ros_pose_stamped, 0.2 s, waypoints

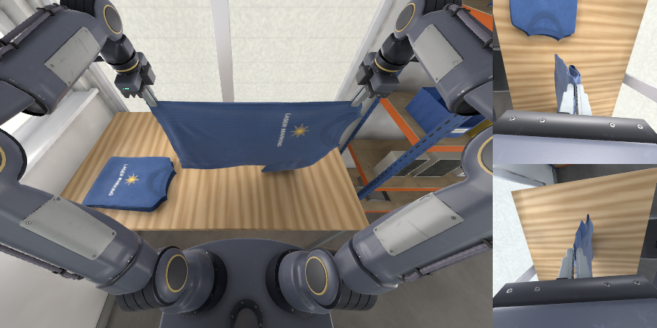R 516 -340 431, 25 0 -97, -97 0 -25, 4. L 515 291 432, 24 1 -97, 97 0 24, 4. Base. Head 0 54. Camera 46 0 754, 58 0 -81, 0 -100 0
right_pose: {position: {x: 0.5156, y: -0.3400, z: 0.4314}, orientation: {x: -0.703, y: 0.701, z: -0.088, w: 0.087}}
right_gripper: {position: 0.0037}
left_pose: {position: {x: 0.5146, y: 0.2908, z: 0.4318}, orientation: {x: 0.702, y: 0.702, z: 0.088, w: 0.083}}
left_gripper: {position: 0.0038}
base: {forward: 0.0000, left: 0.0000, turn_left: 0.000}
head: {pan: 0.000, tilt: 0.950}

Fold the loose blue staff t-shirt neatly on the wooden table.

right_pose: {position: {x: 0.4904, y: -0.3404, z: 0.4099}, orientation: {x: -0.704, y: 0.702, z: -0.075, w: 0.074}}
right_gripper: {position: 0.0000}
left_pose: {position: {x: 0.4906, y: 0.2913, z: 0.4104}, orientation: {x: 0.703, y: 0.704, z: 0.075, w: 0.071}}
left_gripper: {position: 0.0000}
base: {forward: 0.0000, left: 0.0001, turn_left: 0.000}
head: {pan: -0.001, tilt: 0.949}
